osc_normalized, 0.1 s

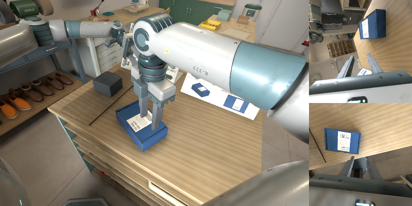R 468 -105 212, 0 0 -100, -20 -98 0, 50. L 692 137 200, -17 -89 -42, 8 42 -91, 50. Base. Camera 232 -298 576, 58 44 -69, 65 -76 6

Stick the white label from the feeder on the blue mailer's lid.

done
